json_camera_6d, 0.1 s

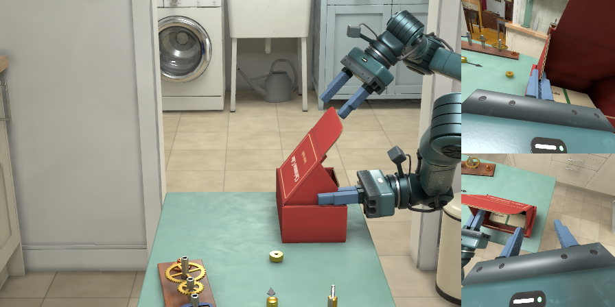R 218 -103 1522, -67 73 13, -39 -50 78, 63. L 174 82 1362, -100 9 0, -4 -39 92, 3. Base. Camera 642, -1 -94 -35
{"right": {"position": [0.218, -0.103, 1.522], "rotation": [-0.631, -0.471, -0.616, -0.389, -0.495, 0.777], "gripper": 0.063}, "left": {"position": [0.174, 0.082, 1.362], "rotation": [-0.080, -0.918, -0.388, -0.038, -0.386, 0.922], "gripper": 0.003}, "base": [0.000, 0.000, 0.000]}

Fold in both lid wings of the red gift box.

{"right": {"position": [0.201, -0.127, 1.496], "rotation": [-0.581, -0.306, -0.755, -0.571, -0.508, 0.645], "gripper": 0.067}, "left": {"position": [0.173, 0.083, 1.359], "rotation": [-0.098, -0.928, -0.360, -0.004, -0.362, 0.932], "gripper": 0.005}, "base": [0.000, 0.000, 0.000]}
